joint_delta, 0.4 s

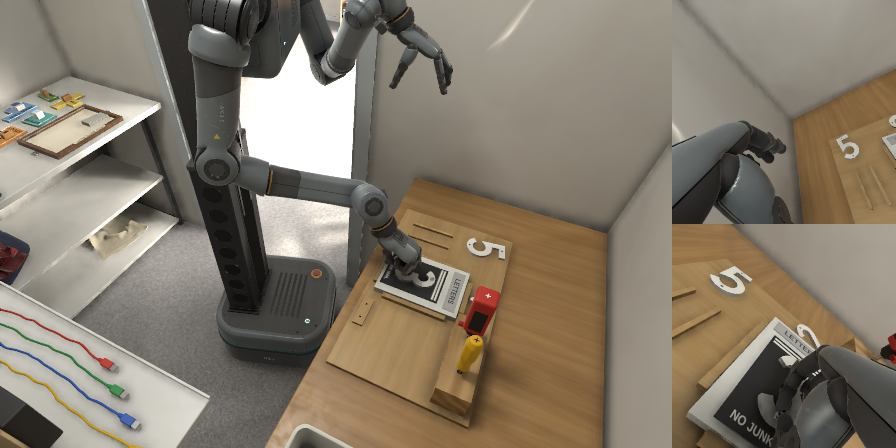R joints -15 13 -17 92 -17 -47 45, 441 -281 49, -5 -1 -100, 95 -32 -5, 0, tips 17 34 108, 24 53 110, 6 44 68, -13 41 61. L joints 21 -3 -48 123 -18 -115 45, 437 -28 424, 0 0 -100, -100 0 0, 96, tips 17 13 122, 29 -106 123, 6 -107 125, -18 -107 121. Torso joints 866. Base. Camera 350 -965 875, -8 70 -71, 99 12 1

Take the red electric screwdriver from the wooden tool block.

R500500500500500500500515t500489500i501515500m500500505r500499504 B500500500
